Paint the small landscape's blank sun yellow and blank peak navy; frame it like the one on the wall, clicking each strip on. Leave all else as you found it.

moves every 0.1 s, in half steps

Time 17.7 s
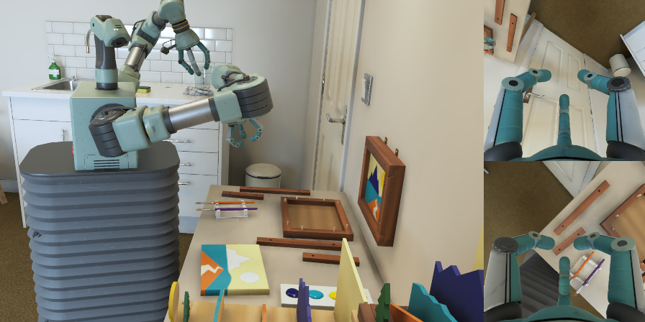C518 R509600608529591529527521406032t500476633i520512633m480512633e509548524 L463550664536591518416524548047t500532647i527484646m473484646e406524706

B499487500
hold
hold
hold
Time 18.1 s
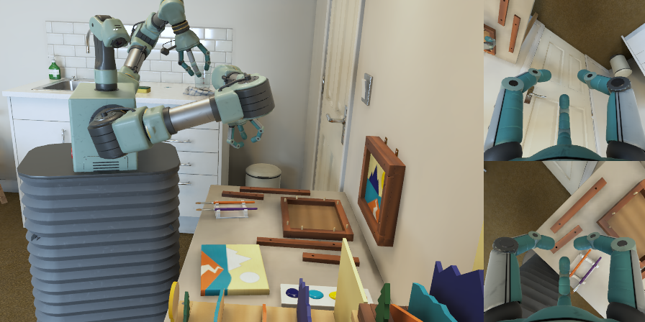C518 R509601605529591528527520406032t500476633i520512633m480512633e509548521 L463550661536591517416525548047t500532647i527484646m473484646e405525703

hold
hold
hold
hold
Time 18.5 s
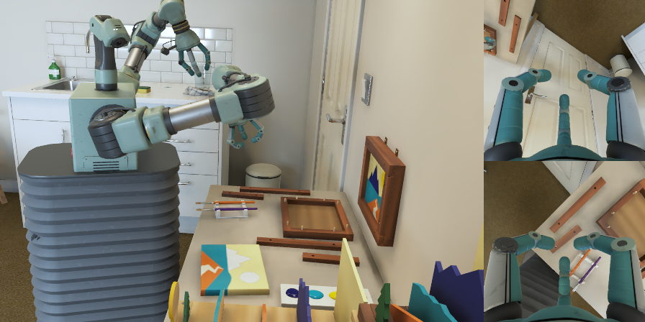C518 R509601604529591528527520406032t500476633i520512633m480512633e509548520 L464550660536591518416524548047t500532647i527484646m473484646e406524703

hold
hold
hold
hold
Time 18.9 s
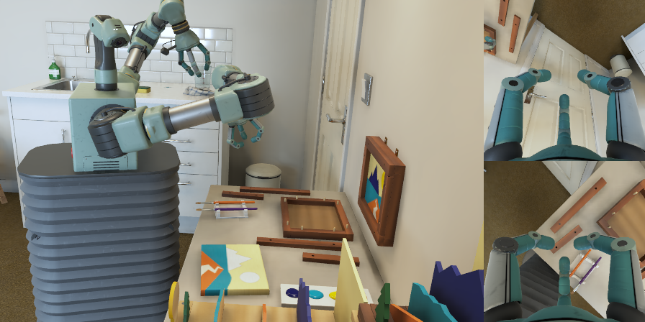C518 R509601605529591528527520406032t500476633i520512633m480512633e509548521 L463550661536591517416525548047t500532647i527484646m473484646e406525703

R493514477497502507500
R484532457495502513500
R476554432492504520500
R471566420491504525500
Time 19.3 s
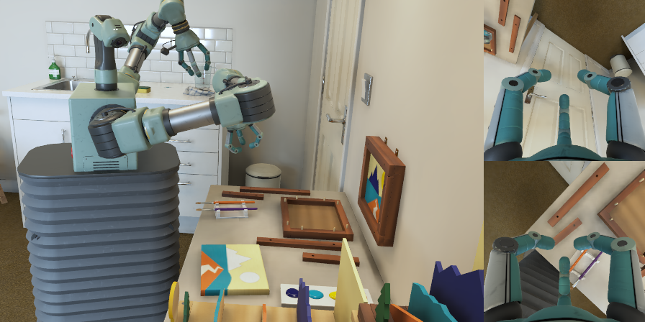C518 R507605599524594525524519405032t500476633i520512633m480512633e510551516 L463550661536591517416524548047t500532647i527484646m473484646e406525703

R470578413490506527500
R470582415490506527500
R468586417492506527500
R471584420492506527500
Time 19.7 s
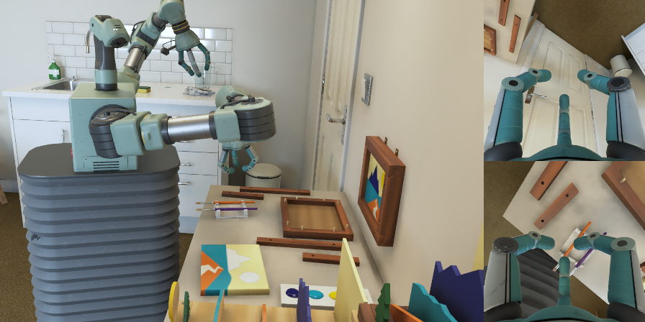C518 R502618586511597520519517403032t500476633i520512633m480512633e510560505 L463550660536591517416524548047t500532647i527484646m473484646e406525703

R474574432493504522500
R480560447494504518500
R486534468
R494514485
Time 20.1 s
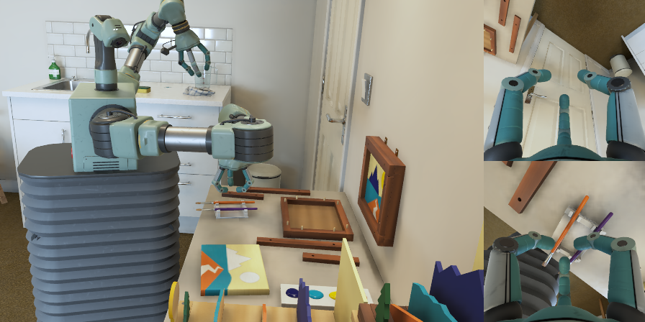C518 R498632574498599516514516402032t500476633i520512633m480512633e509569496 L464550660536591517416524548047t500532647i527484646m473484646e406525703

hold
hold
hold
hold
R499522504500498500500
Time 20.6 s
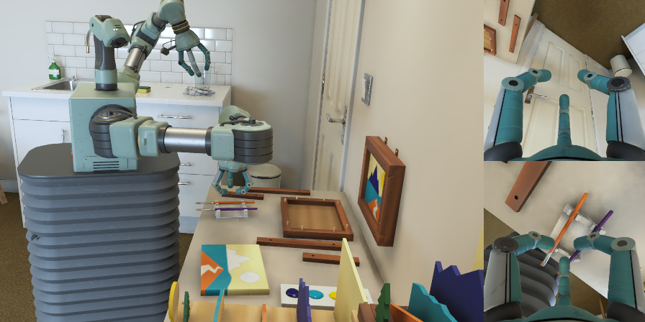C518 R498632574498599515514515402032t500476633i520512633m480512633e509570496 L463550660536591517416524548047t500532647i527484646m473484646e406525703

R500544508
R500556510
R500548508
R497536505
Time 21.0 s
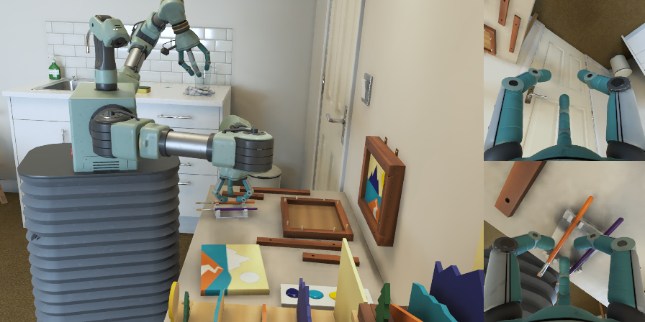C518 R498640576498599515514515402032t500476633i520512633m480512633e510576497 L464550660536591517416524548047t500532647i527484646m473484646e406525703

R497528503
R498516500
hold
hold
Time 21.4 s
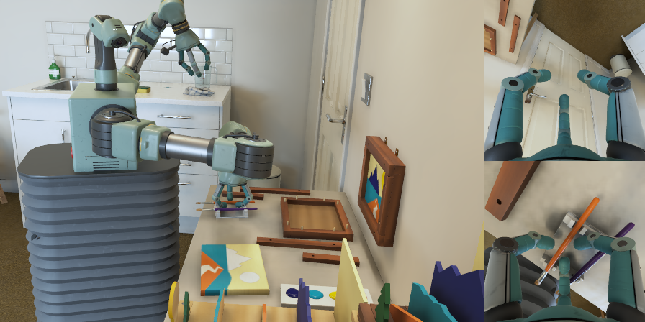C518 R498644576498599515514515402032t500476633i520512633m480512633e510580498 L463550660536591517416524548047t500532647i527484646m473484646e406525703

hold
Rt500505500i496498500m504498500
Rt500506500i496497500m504497500
Ri496497500m504497500
Rt500504500i496497500m504497500
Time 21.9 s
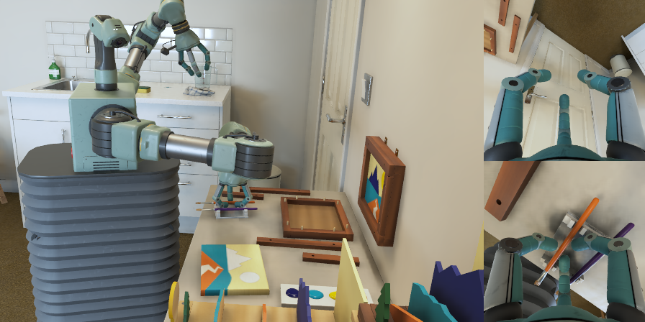C518 R498644576498599515514515402023t500481633i517510633m483510633e510580498 L463550660536591517416524548047t500532647i527484646m473484646e406525703

Rt500503500i495497500m505497500
Rt500504500i495498500m505498500
Rt500504500i495498500m505498500
Rt500504500i495497500m505497500
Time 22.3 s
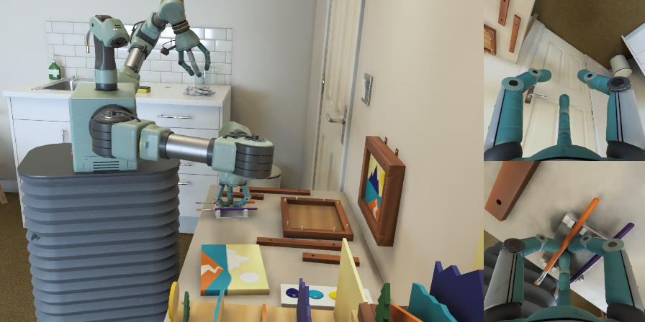C518 R498644576498599515514515402013t500484633i512507633m488507633e510580498 L463550660536591517416524548047t500532647i527484646m473484646e406525703

Rt500499500i495497500m505497500
Ri495497499m505496499
Rt500499499i497498499m505496499
Rt500503498i498498498m502498498
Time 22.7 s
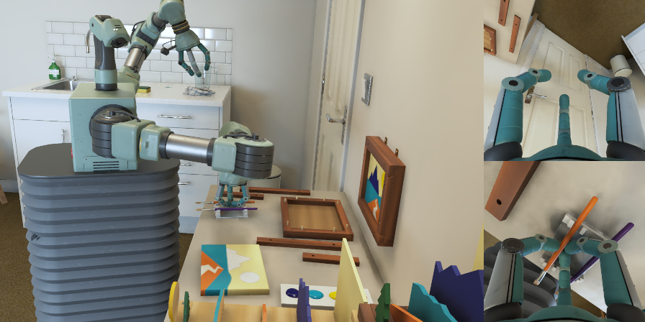C518 R498644576498599515514515402007t500483633i507505633m493505634e510580498 L463550660536591517416524548047t500532647i527484646m473484646e406525703

Rt500505497i496497496m503497496
Rt500507497i495497495m505497495
Rt500506497i495497496
hold
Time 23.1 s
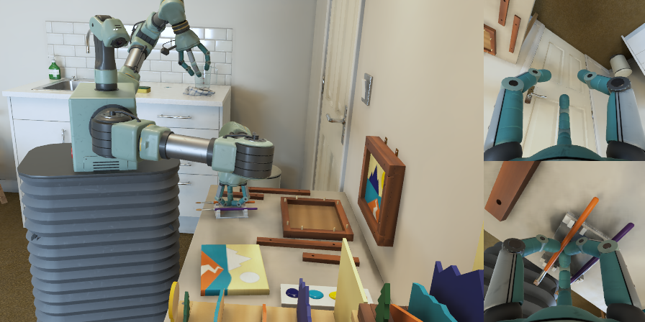C518 R498644576498599515514515402004t500485633i506505632m494505632e510580498 L463550660536591517416524548047t500532647i527484646m473484646e406525703

hold
R498482500
R499464496
R509440484501502498500
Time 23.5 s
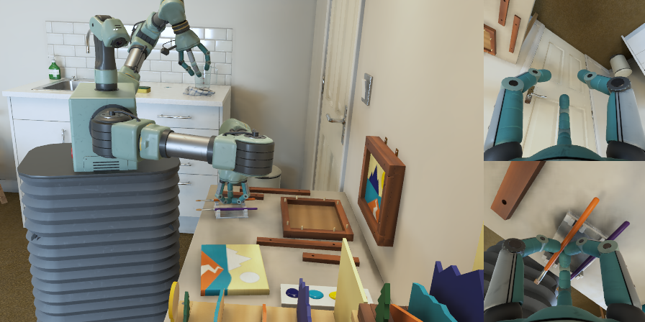C518 R498641576498599515514515402004t500485633i506505632m494505632e510578498 L464550660536591517416524548047t500532647i527484646m473484646e406525703

R518428461499508494500
R534432433497516488500
R546446407496522484500
R555462391496526482500
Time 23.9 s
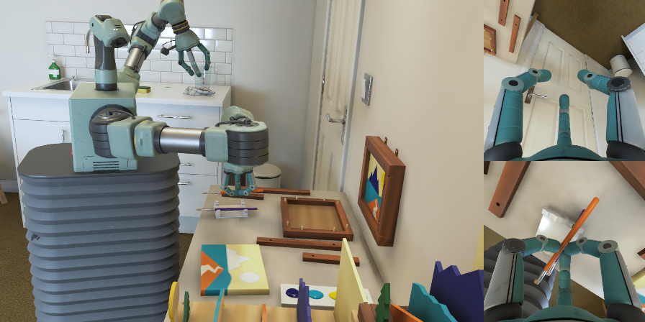C518 R505630564506599514506514401004t500485633i506505632m494505632e507569488 L463550661536591517416524548047t500532647i527484646m473484646e406525703

R557466384495526481500
R559468384494526481500
R560470386492526481500
R560472388492528481500
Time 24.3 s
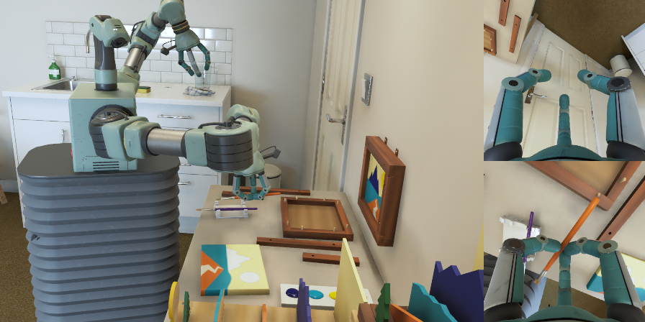C518 R515626546518598510493511401004t500485633i506505632m494505632e497566471 L463550660536591517416524548047t500532647i527484646m473484646e406525703

R560474388492528481500
R560476386490528482500
R560478386490528482500
R560478388487528480500
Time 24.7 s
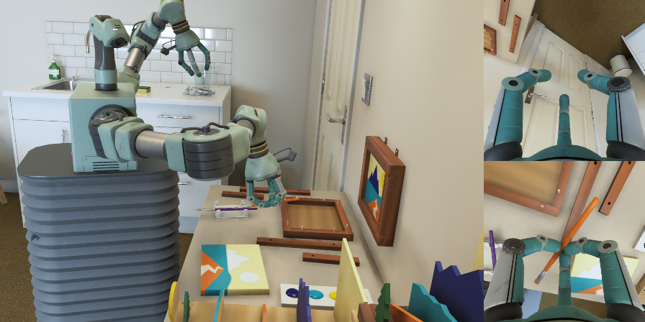C518 R527621524531595499475507403004t500485633i506505632m494505632e487566459 L464550660536591517416524548047t500532647i527484646m473484646e406525703

R560480388487526480500
R560484388488526482500
R562486385488526484500
R562490385486528485500
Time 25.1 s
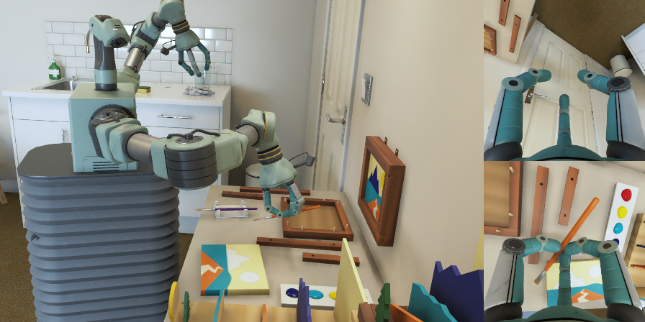C518 R539619503539591487461504408004t500485633i506505632m494505632e480568452 L464550660536591517416524548047t500532647i527484646m473484646e406525703

R562490385484528483500
R560494388484528483500
R560494388484528483500e488504491
R560498388484528485500
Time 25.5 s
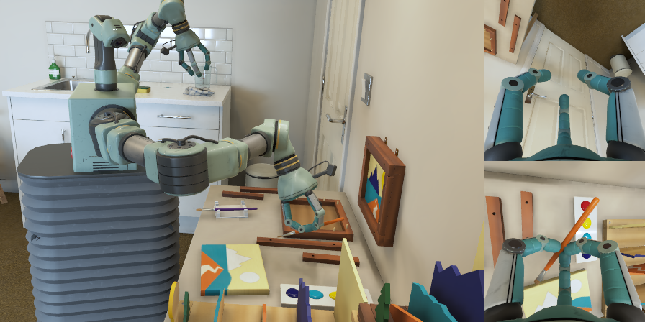C518 R550618483544585472446500416004t500485633i506505632m494505632e476570449 L464550660536591517416524548047t500532647i527484646m473484646e406525703

R562498387482528486500
R562500387483528488500
R562502387483526488500
R563504389483526488500
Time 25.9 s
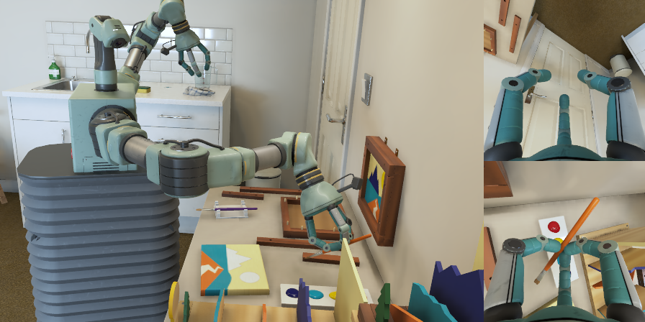C518 R562618462543579456432496427004t500485633i506505632m494505632e477571449 L464550660536591517416524548047t500532647i527484646m473484646e406525703

R561504391481526488500
R552504406483524490500
R543502427486518493500
R525500457492510494500
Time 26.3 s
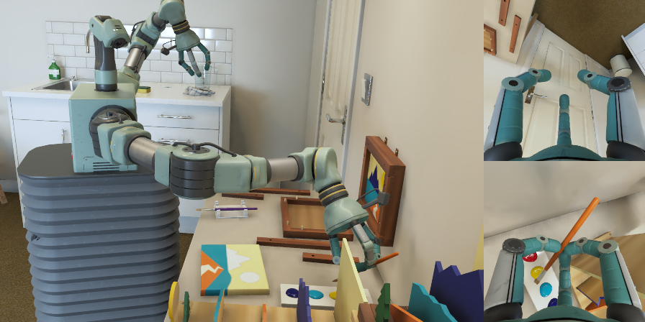C518 R571619446540572443423494437004t500485633i506505632m494505632e481573452 L464550660536591518416524548047t500532647i527484646m473484646e406525703

R510496481495504497500
hold
hold
hold
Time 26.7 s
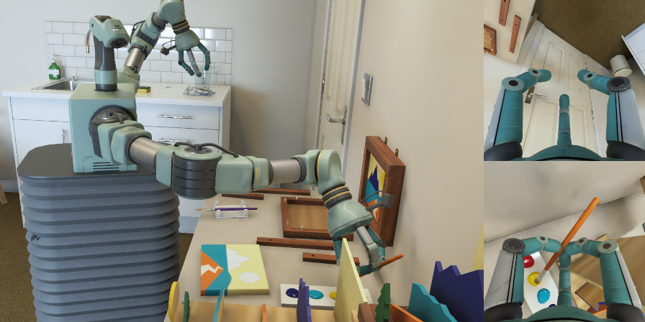C518 R572619444540571442422494438004t500485633i506505632m494505632e482573453 L464550660536591518416524548047t500532647i527484646m473484646e406525703

hold
R499498502
R499498504
R497498507
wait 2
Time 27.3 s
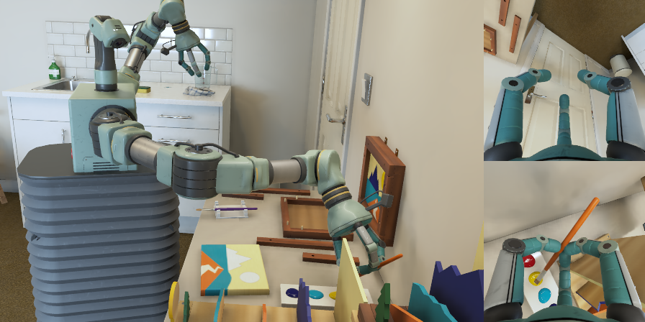C518 R572620445540571442422494438004t500485633i506505632m494505632e482573453 L464550660536591517416524548047t500532647i527484646m473484646e406525703

hold
R493510504
R489522505500500498500
R486528503
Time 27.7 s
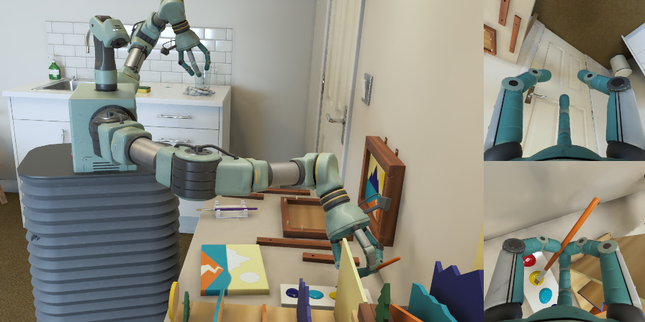C518 R571622445541570442422494438004t500485633i506505632m494505632e482574453 L464550660536591517416524548047t500532647i527484646m473484646e406525703

R492524500
R494512493
R497504486
R502498483
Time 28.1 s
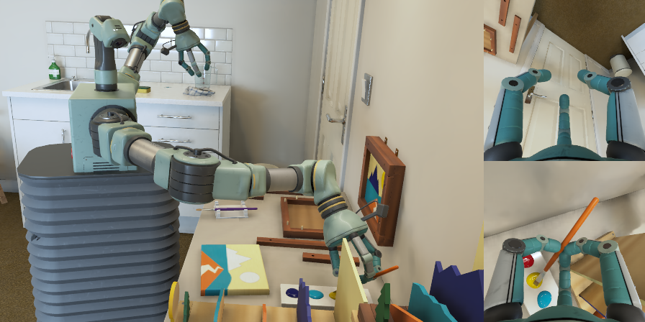C518 R570625444541570442422494438004t500485633i506505632m494505632e481575452 L464550660536591517416524548047t500532647i527484646m473484646e406525703

R509496486
R516496498
R514496509
R506496517
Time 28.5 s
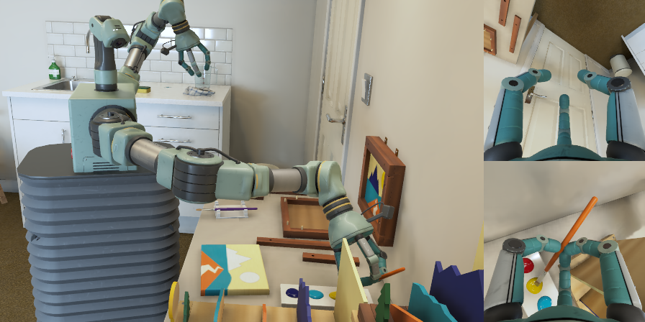C518 R573625443541570442422494438004t500485633i506505632m494505632e482576454 L464550660536591518416524548047t500532647i527484646m473484646e406525703

R494496520e506492509
R485496516
R479496507
R482496494
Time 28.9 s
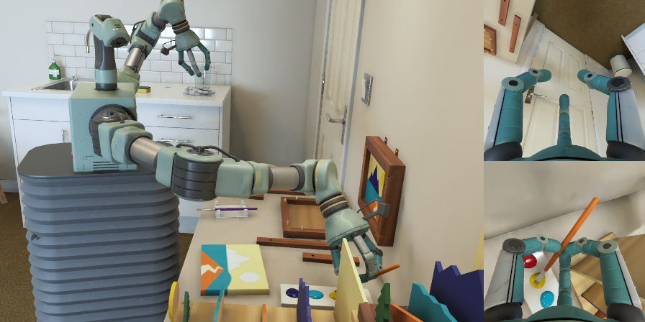C518 R571625445541570442422494438004t500485633i506505632m494505632e482574453 L464550660536591518416524548047t500532647i527484646m473484646e406524703

R488496484
R500496482
R511496485
R516496498
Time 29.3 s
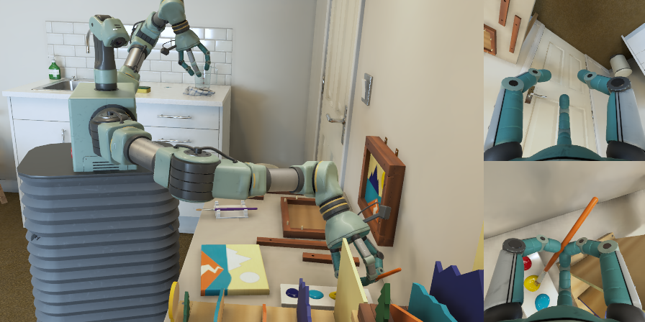C518 R572625442541570442422494438004t500485633i506505632m494505632e481575452 L464550660536591518416524548047t500532647i527484646m473484646e406525703

R516496509
R506496517
R496496519
R485496516
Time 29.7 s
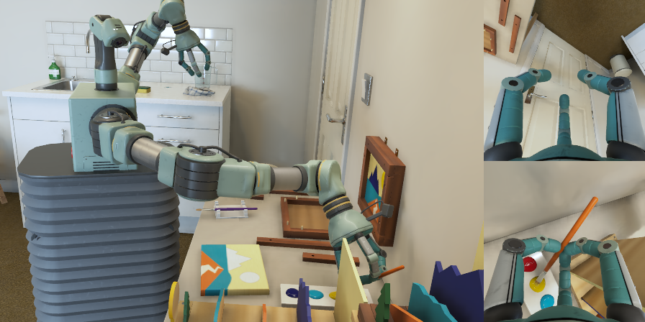C518 R573625445541570442422494438004t500485633i506505632m494505632e483575454 L464550660536591517416524548047t500532647i527484646m473484646e406524703

R479496507
R482496502
hold
hold
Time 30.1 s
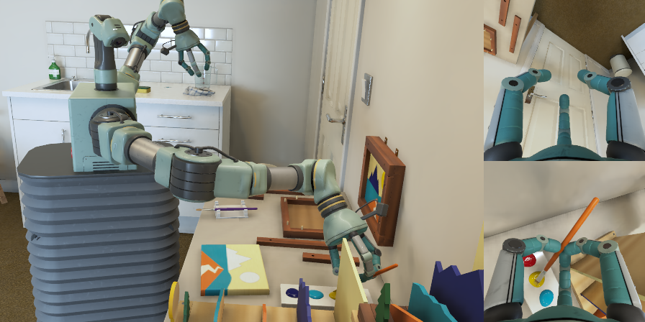C518 R571625445541570442422494438004t500485633i506505632m494505632e482575453 L463550660536591518416524548047t500532647i527484646m473484646e406524703

hold
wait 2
R496496499
hold
hold
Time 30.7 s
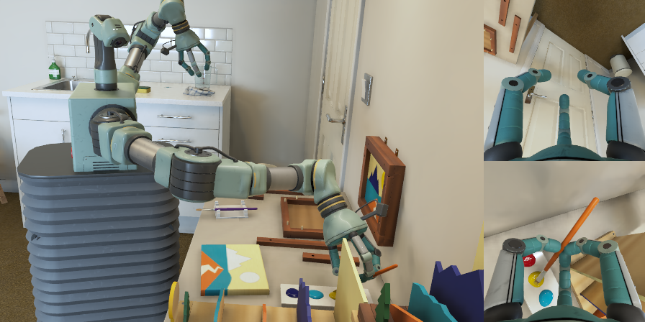C518 R570625445541570442422494438004t500485633i506505632m494505632e481575453 L464550660536591518416524548047t500532647i527484646m473484646e406524703

hold
R498470500
R496442501500502500500
R488406503502504501500
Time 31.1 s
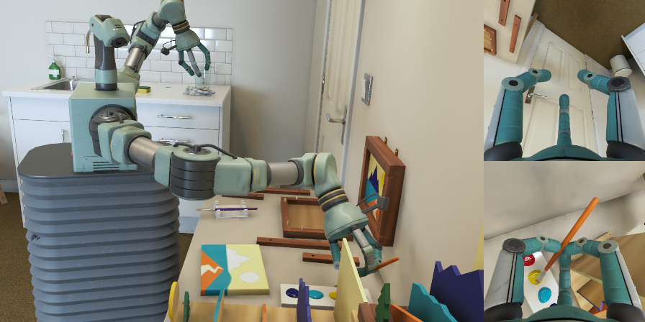C518 R570620445541570442422494438004t500485633i506505632m494505632e481574452 L464550660536591518416524548047t500532647i527484646m473484646e406524703

R476390503505508503500
R460380505509512502500
R444386505509518504500
R417414507511522504500
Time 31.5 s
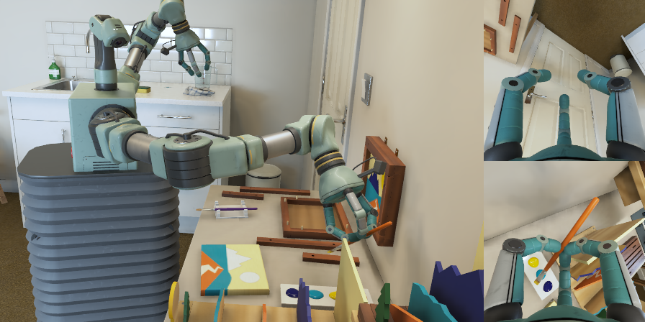C518 R565602446536573442418495443004t500485633i506505632m494505632e479567451 L464550660536591518416524548047t500532647i527484646m473484646e406524703

R393450508513524505500
R377486508513524505500
R369506510513524505500
R369516510513524505500
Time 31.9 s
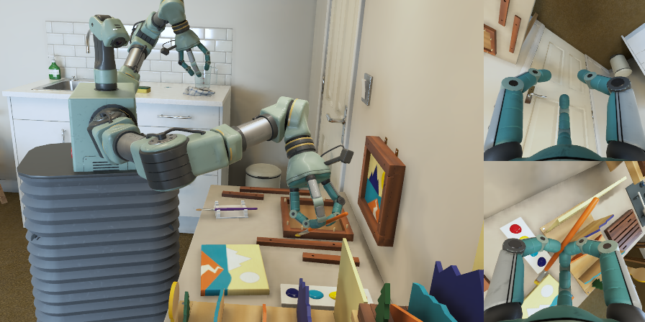C518 R542597447525579444410498456004t500485633i506505632m494505632e470566445 L463550660536591518416524548047t500532647i527484646m473484646e406524703

R369524510513524505500
R381544509513524503500
R395568508513522503500
R417594507513520503500
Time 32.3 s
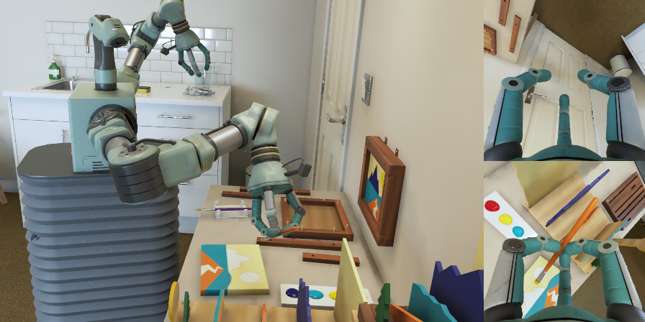C518 R522606449517584448405500468004t500485633i506505632m494505632e458570438 L463550660536591517416524548047t500532647i527484646m473484646e406524703

R439608504511518504500
R460602503509514502500
R474584502506510501500
R484550504
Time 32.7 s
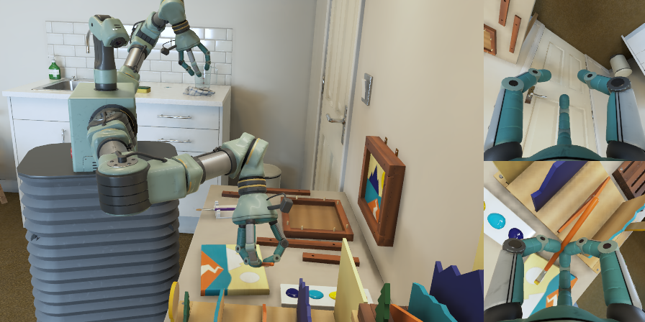C518 R516622449513586451403500475004t500485633i506505632m494505632e452575436 L464550660536591518416524548047t500532647i527484646m473484646e406525703

hold
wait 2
R498496500
R498498500
R501512498502502500500
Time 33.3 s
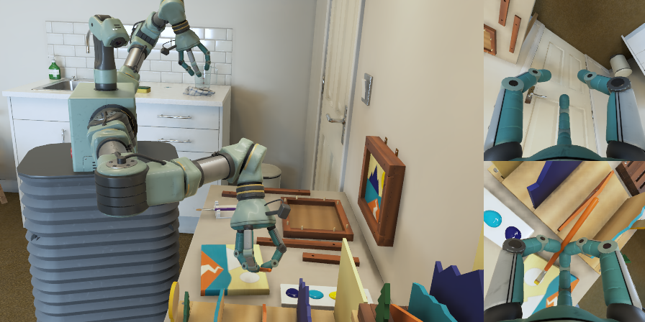C518 R515625449512586451403500476004t500485633i506505632m494505632e451575435 L464550660536591518416524548047t500532647i527484646m473484646e406524703

R503528495
R503532493
R501526498
R508514508
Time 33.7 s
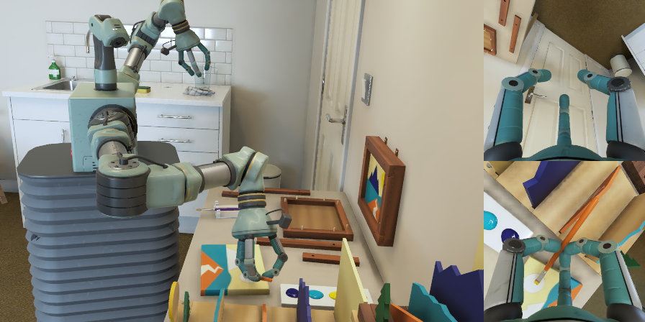C518 R515630448512587452403500477004t500485633i506505632m494505632e451576435 L464550660536591518416524548047t500532647i527484646m473484646e406524703

R515504513
R517498504
R509496486
R493496477
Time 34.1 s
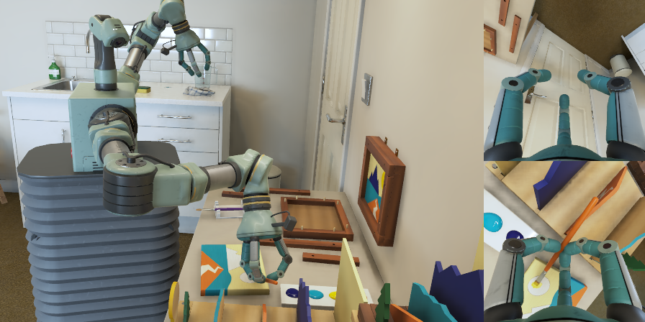C518 R518631449512587452403500477004t500485633i506505632m494505632e454575436 L464550660536591517416524548047t500532647i527484646m473484646e406524703

R475496479
R466496496
R467496510
R483496524
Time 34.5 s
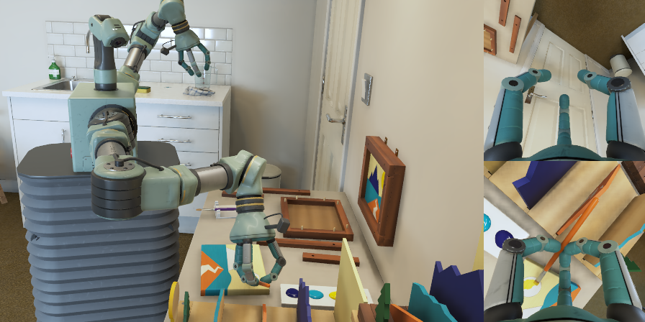C518 R514631447512587452403501477004t500485633i506505632m494505632e449576435 L463550660536591518416524548047t500532647i527484646m473484646e406524703

R499498533
R517498529
R527498518
R521496510
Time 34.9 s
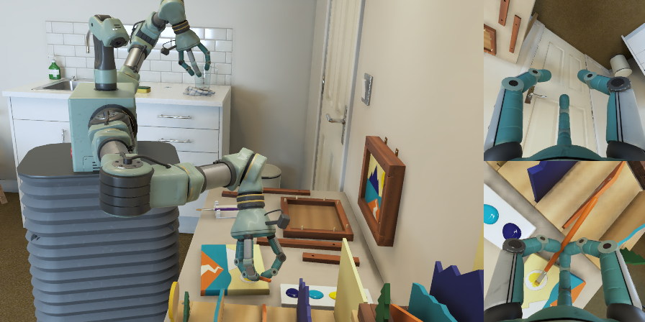C518 R516631451512587452403500477004t500485633i506505632m494505632e453575436 L464550660536591517416524548047t500532647i527484646m473484646e406525703

hold
R500496502
hold
hold
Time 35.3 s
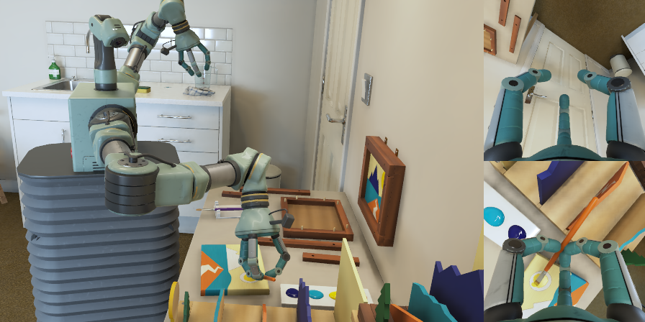C518 R517631452512587452403500477004t500485633i506505632m494505632e455575437 L464550660536591518416524548047t500532647i527484646m473484646e406524703

R503496493
R507496488
R512496483
R514498482
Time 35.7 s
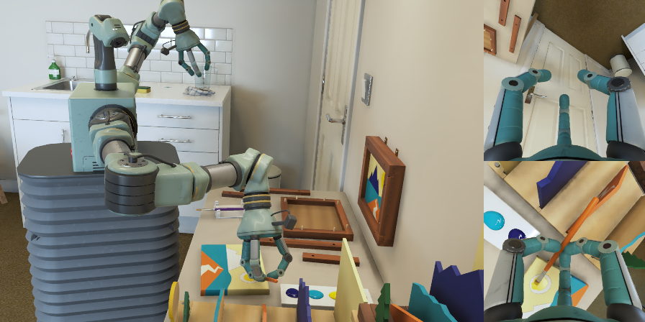C518 R519631450512587452403500477004t500485633i506505632m494505632e455575437 L464550660536591517416524548047t500532647i527484646m473484646e406524703

R508498480
R497498476
R484496475
R477496479
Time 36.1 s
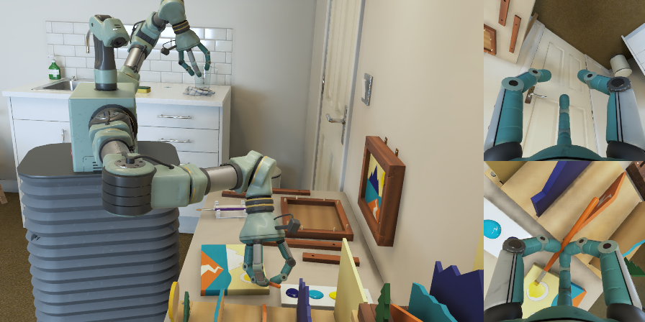C518 R519631446512587452403500477004t500485633i506505632m494505632e453575436 L464550660536591517416524548047t500532647i527484646m473484646e406525703

R475496487
R474496494
R473496500
R473498506
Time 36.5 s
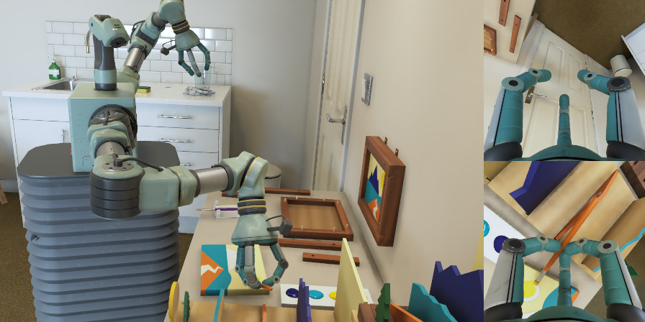C518 R515631444512587452403500477004t500485633i506505632m494505632e448576435 L464550660536591518416524548047t500532647i527484646m473484646e406525703

R473498515
R476496522
R482496527
R490496529
